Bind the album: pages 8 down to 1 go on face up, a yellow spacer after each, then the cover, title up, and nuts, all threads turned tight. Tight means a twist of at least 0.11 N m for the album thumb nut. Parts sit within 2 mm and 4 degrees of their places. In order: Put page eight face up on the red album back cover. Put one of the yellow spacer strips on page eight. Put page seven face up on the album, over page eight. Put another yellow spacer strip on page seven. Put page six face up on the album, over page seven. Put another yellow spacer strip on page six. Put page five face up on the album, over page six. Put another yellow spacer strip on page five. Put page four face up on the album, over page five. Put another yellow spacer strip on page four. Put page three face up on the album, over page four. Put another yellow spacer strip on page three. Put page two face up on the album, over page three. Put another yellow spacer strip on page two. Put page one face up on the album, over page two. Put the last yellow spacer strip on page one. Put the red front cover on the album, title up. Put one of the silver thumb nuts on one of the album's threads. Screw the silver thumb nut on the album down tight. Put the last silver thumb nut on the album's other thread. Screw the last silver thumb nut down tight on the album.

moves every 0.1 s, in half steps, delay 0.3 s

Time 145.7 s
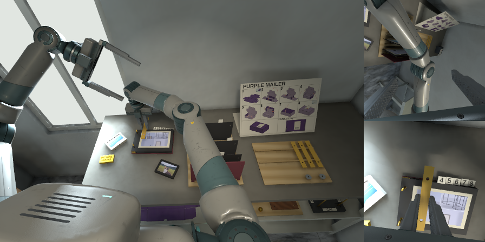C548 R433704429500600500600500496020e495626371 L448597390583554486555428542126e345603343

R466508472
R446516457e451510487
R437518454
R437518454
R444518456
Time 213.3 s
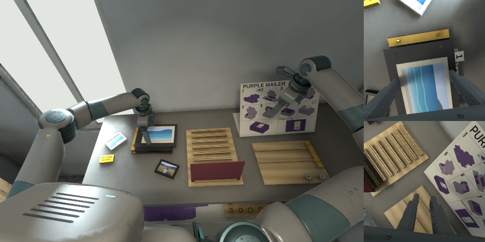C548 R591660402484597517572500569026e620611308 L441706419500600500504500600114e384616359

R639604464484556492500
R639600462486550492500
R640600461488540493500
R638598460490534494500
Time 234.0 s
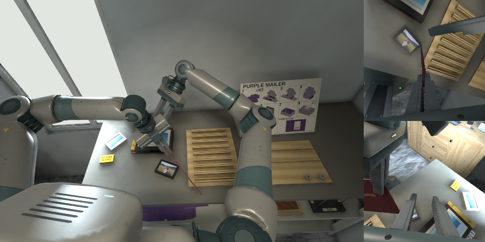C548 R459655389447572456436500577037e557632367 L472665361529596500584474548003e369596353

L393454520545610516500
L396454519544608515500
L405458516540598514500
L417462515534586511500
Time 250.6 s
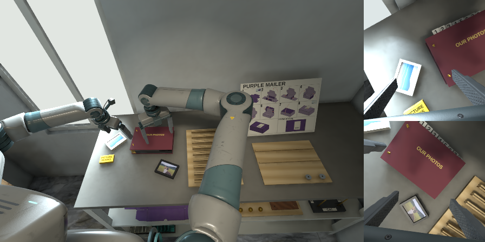C548 R455687399500600500589500545119e531610361 L399699416510597523593499464127e323618354

hold
hold
hold
hold
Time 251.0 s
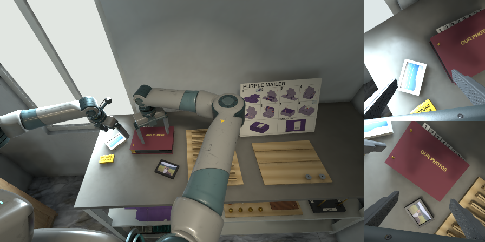C548 R454688399500600500590500544119e530610360 L398698416509597523593500462127e322618355

hold
hold
hold
R527498491500496500500 L477498493
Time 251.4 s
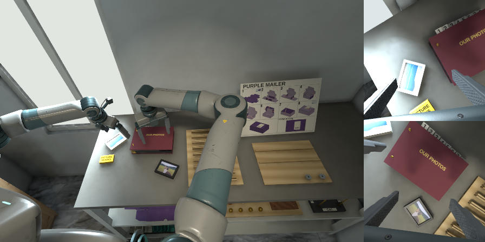C548 R454688399500600500590500544119e530610360 L398699416510597523593500462127e321618355

R555500485500494500500 L447498488
R597500478500488500500 L405498480
R628502471500484500500 L377496473
R651502467500482500500e619504433 L359496470
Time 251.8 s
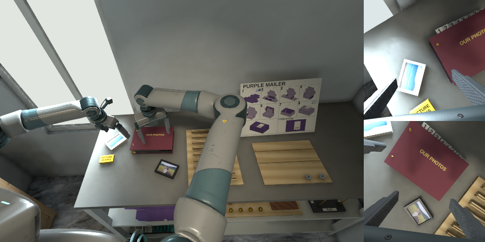C548 R454688399500600500590500544119e530610360 L398698416510597523593500462127e321618355

R661504462500482500500e627502419 L355498469
R664504461500480500500 L375498474e419494434
R664504461498480499500 L401498478
R665504462499480497500 L441498487
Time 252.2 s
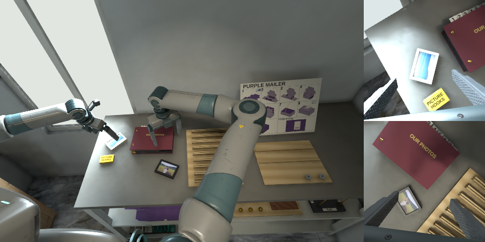C548 R475688395499600501586500552119e550611349 L378698413510597523593500462127e303619344

R665504462499480497500
R665504464501480498500e593506395 L489500496
R665504464500480500500
R665502462500480500500
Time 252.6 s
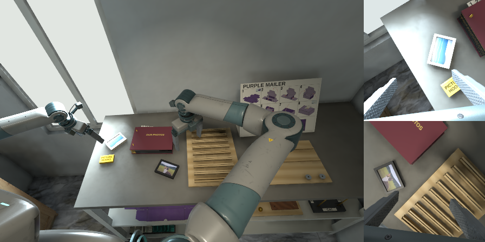C548 R500689389499600500580500561119e569612333 L363698410510597523593500462127e295618337

R664502461498480499497 L499498497
R664504461499480497500
R663506463499480497495e548506405
R663508463501482498500
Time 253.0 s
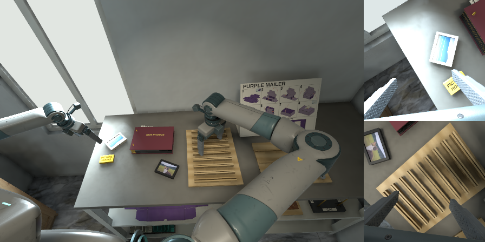C548 R523690384499600501573500568119e579613319 L362698410510597523593500462127e295618336

R663508463501482498489
R663512463501482498500
R663512463501482498490
R663514463501482498500
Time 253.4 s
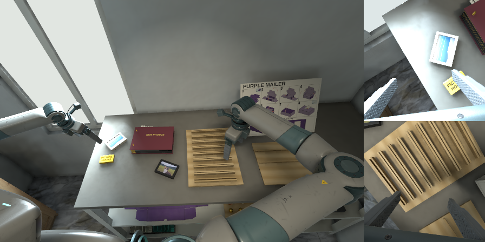C548 R548691378499600500565501576111e588615303 L362699410509597523593500462127e295618336

R664514461501482498489
R664516461501482498500e513504456
R663514463501480498490e509500467
R663514463501482498500
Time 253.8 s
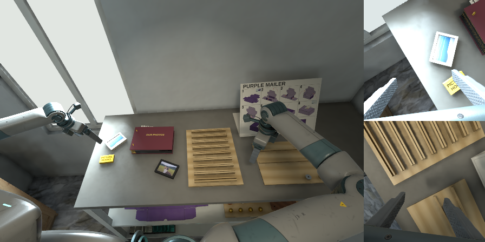C548 R574693372499600500558500582090e593617289 L362698410509597523593500462127e295618336

R661514462501482498489
R661514462501482498500
R660514464501480496489
R662514465501480496500
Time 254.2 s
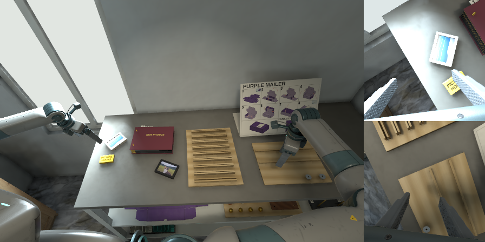C548 R603696366499600500548501588058e595617281 L362698410509597523593500462127e295617337

R658518465501480496495
R644534467499480497500
R621552472499480497500
R580566482499480497500e474530578
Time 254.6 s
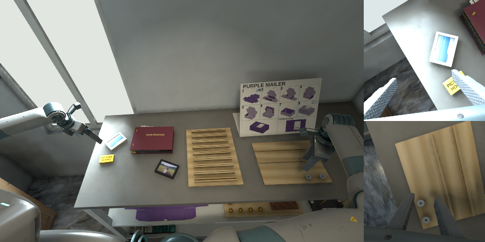C548 R629699360499600500539500592042e594619284 L362698410509597523593500462127e295617337

R544568492501484496500
R517548496501488496500
hold
hold
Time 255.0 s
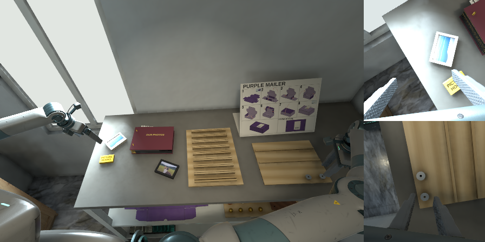C548 R646706356498600500530501595042e592622293 L362698410509597523593500462127e295618337

hold
hold
hold
hold
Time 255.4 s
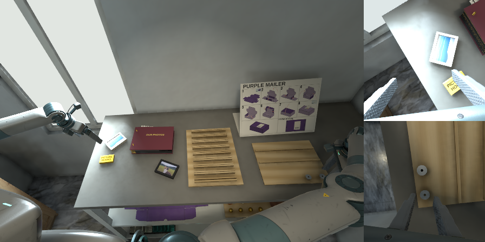C548 R648712355500600500525500597042e591624296 L362698410509597523593500462127e295618336

hold
R494496500
hold
hold
R496496499
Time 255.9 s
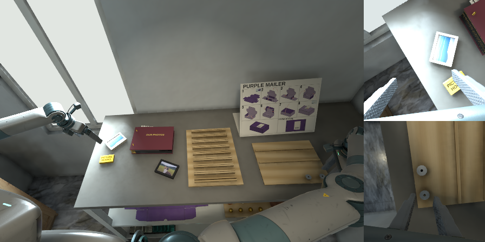C548 R648712355500600500525500597042e591624296 L362698410509597523593500462127e295618336

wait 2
R496512499
R496526499
R496534499
R496534499
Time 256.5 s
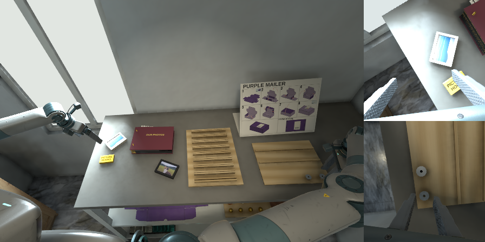C548 R648713356500600500525500597042e591624295 L362698410509597523593500462127e295618336

R494530498
R497524497
R497516497
hold
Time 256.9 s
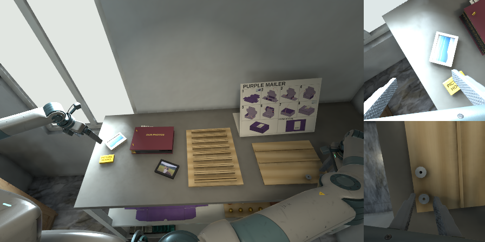C548 R648718356500600500525500597042e590626297 L362698410509597523593500462127e295618336

hold
R496498499500500500460
hold
hold
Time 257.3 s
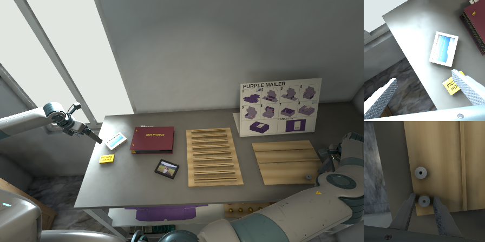C548 R647721356500600500525500597042e589628298 L362698410509597523593500462127e295618336

hold
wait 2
R499480497500488500500
R499460497500472500500
R497430497500450500500
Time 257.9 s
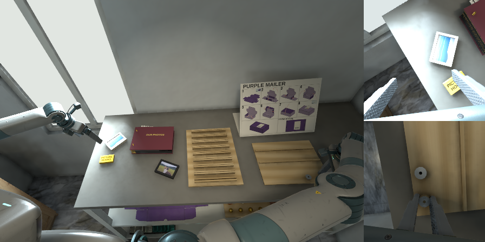C548 R647721356500600500525500597024e589628298 L362698410509597523593500462127e295618336

R490408498500432500500
R460404504500420500500
R424414513500418500500
R382442520500428500500
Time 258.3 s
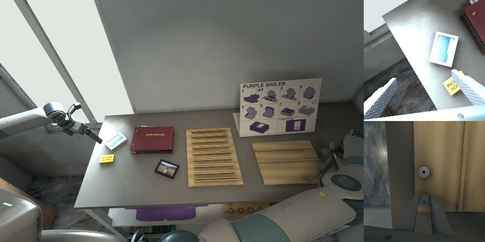C548 R647715356500600500509500600024e590626297 L362698410509597523593500462127e295618336

R354468526500440500500 L496500499
R338486529500450500500e510488463
R329494530501456503500e507492481
R327498531501458503500e501494496
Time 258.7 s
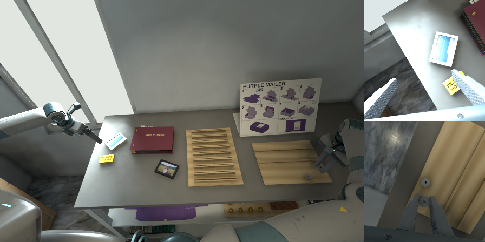C548 R633702359501600500464501593024e594620284 L362698410509597523593500462127e295618336

R327500529501458503500e499498513
R327500531499458502500e493498528 L499498497
R327500531499456502500e492498542
R325500530499458504500e488498553
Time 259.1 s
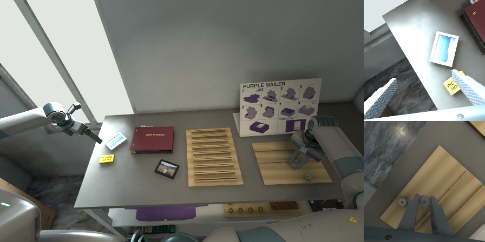C548 R607702364501600500442500582024e595618281 L362699410509597523593500462127e295618336

R327500531499456502500
R327498531499458502500
R327500529499456502500
R327498529499458502500
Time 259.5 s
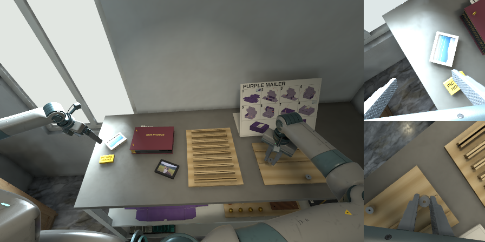C548 R584702369501600500427501568024e594618285 L362699410509597523593500462127e295618337

R329498530499456502500e464496598
R329498530499458502500
R329500530499458502500
R329498531501458503500
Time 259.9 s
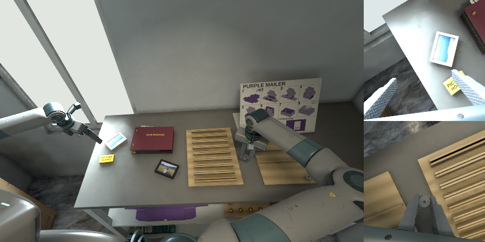C548 R557702375501600500413501549024e591618296 L362699410509597523593500462127e295618337

R329500530501456503500e428502618
R329498530501456503500e419502619
R329498530500456500500e410500619
R331498530500456500500e403502616
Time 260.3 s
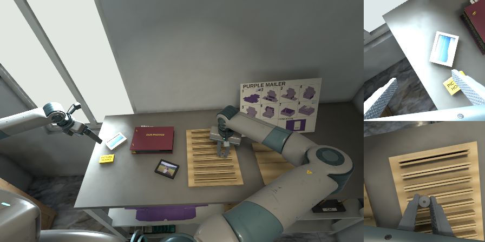C548 R531703380501600500404501528024e583618313 L362699410509597523593500462127e295618336

R331498530500456500500e393500615
R331500530501458503500
R329500530501458503500
R329498530502458501500
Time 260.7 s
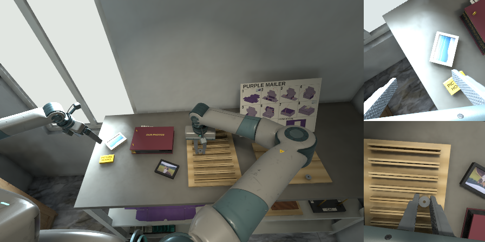C548 R505703386501600499400501504024e571618331 L362699410509597523593500462127e295618336

R331498530502456501500e361508591
R331500530502456501500e358506582
R331500530502456501500e350506574
R331500530501458503500e345508566
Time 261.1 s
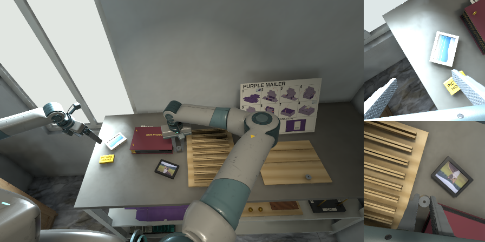C548 R478703391500600500402500481024e553619348 L362699410509597523593500462127e295618336

R331498530502458501500
R334498529501458503500
R341498528502458501500
R366498525502464501500
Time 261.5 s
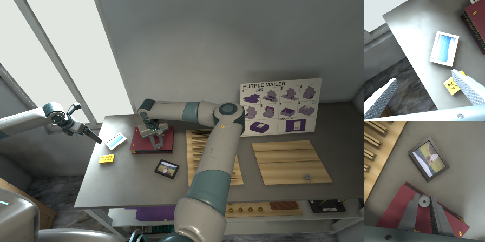C548 R448703398501600499410500456024e524620363 L362699410509597523593500462127e295618336

R396498517502472501500
R436498509
hold
hold
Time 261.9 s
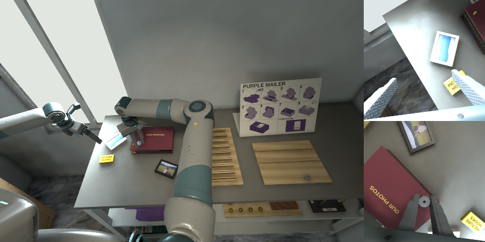C548 R425703402501600500421500438024e502622368 L361699410510597523593500462127e295618336

hold
hold
hold
hold
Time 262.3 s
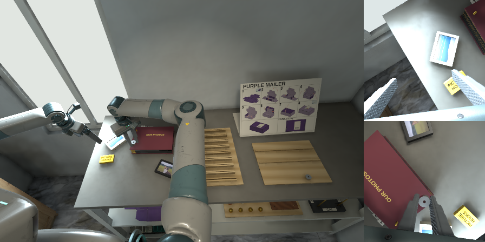C548 R421703403500600500424500436024e498622368 L362699410510597523593500462127e295617336

hold
R505498498
R507500498
hold
R505500498
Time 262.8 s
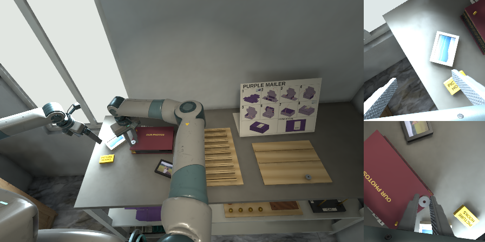C548 R421703403500600500423500436024e498622368 L362699410510597523593500462127e295618336

R503498497
hold
hold
R491506507500498500500e480502501
R481514516
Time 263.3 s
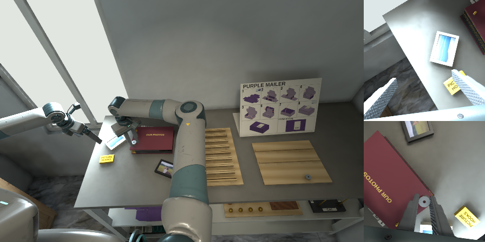C548 R422704403500600500423500436024e499622368 L362699410510597523593500462127e295618336

R477518521
R479518520
R487516512
R495512507
R499510502
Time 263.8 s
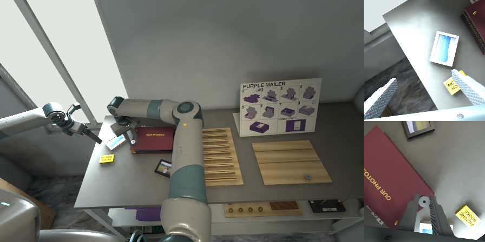C548 R420705405500600500424500435024e495623368 L362699410510597523593500462127e295618336

R501510498
R501512498
R501510496
R501508498
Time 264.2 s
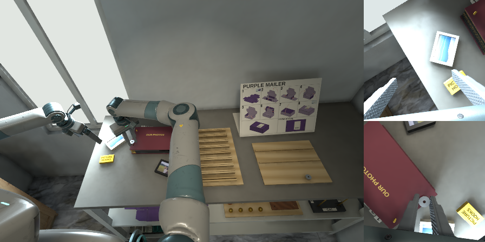C548 R418708407500600500424500435024e492625368 L362699410510597523593500462127e295618336

hold
hold
hold
R503496499500546500500
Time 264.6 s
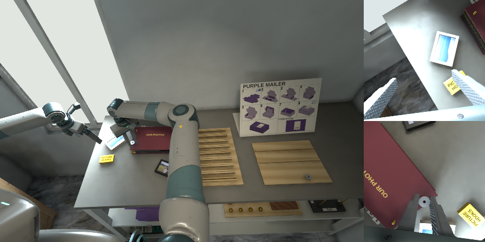C548 R418710407500600500424500435024e492626368 L362699410510597523593500462127e295618336

R503498499500592500500e496502499
R503498499500632500500
R503498499500646500500
R503498497500652500500e498502499
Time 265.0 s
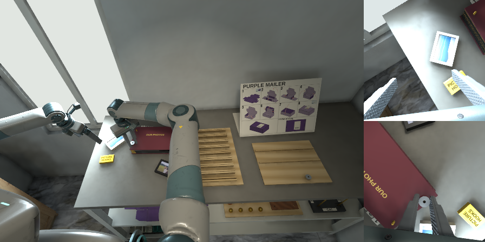C548 R418710407500600500418500443024e492626368 L362699410510597523593500462127e295618336

R503498497500648500500
R503498497500624500500
R503498497500594500500
R503498497500570500500
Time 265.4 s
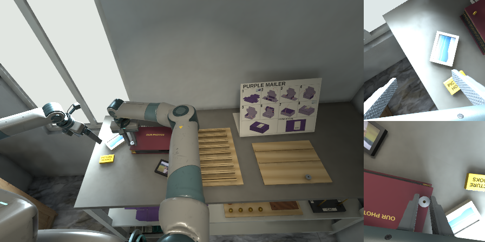C548 R418710407500600500401500517024e492626368 L362699410510597523593500462127e295618336

R503498497500558500500
R503498497500552500500e491500501
R503498497500556500500
R503498497500582500500
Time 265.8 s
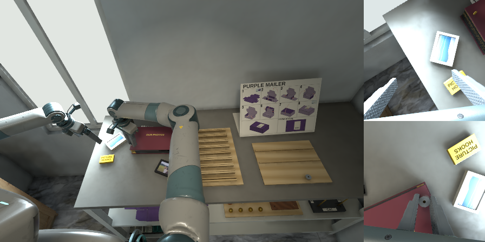C548 R417710407500600500421500561024e492627368 L362699410510597523593500462127e295618336

R503498497500612500500
R503498497500636500500e491504501
R503498497500648500500
R503498497500652500500
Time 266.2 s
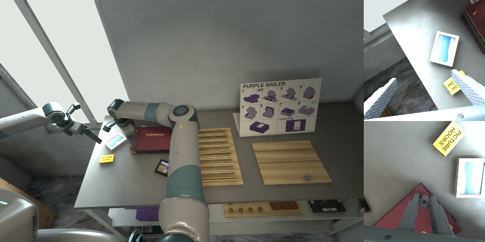C548 R417710407500600500444500583024e492626368 L362699410510597523593500462127e295617336

R503498497500654500500e491504501
R503498497500654500500
R503498497500650500500
R503498497500624500500e496502500
